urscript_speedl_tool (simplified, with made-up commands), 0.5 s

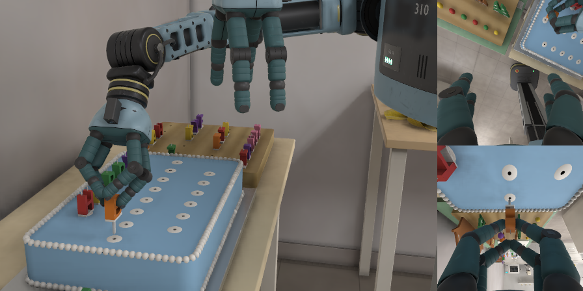R -149 304 700, -12 81 -58, 98 0 -21, 7, tips 18 -11 130, 19 12 130, -19 5 127, -19 -5 127. L 30 130 608, 0 100 0, -20 0 98, 112, tips 19 66 131, 19 -66 131, -19 -66 131, -19 66 131. Base. Camera 1314, 0 31 95, 100 -1 0

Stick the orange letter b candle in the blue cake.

right: speedl(in_tool([0.010, 0.001, 0.014, 0.00, 0.00, 0.00]), a=5)
right: rq_move(255)
right: set_thumb([0.000, 0.000, 0.000])
right: set_index([0.000, 0.000, 0.000])
right: set_middle([0.000, 0.000, 0.000])
right: set_ring([0.000, 0.000, 0.000])
left: speedl(in_tool([0.000, 0.000, 0.000, 0.00, 0.00, 0.00]), a=5)
left: rq_move(0)
left: set_thumb([0.000, 0.000, 0.000])
left: set_index([0.000, 0.000, 0.000])
left: set_middle([0.000, 0.000, 0.000])
left: set_ring([0.000, 0.000, 0.000])
set_base([0.000, 0.000, 0.000])
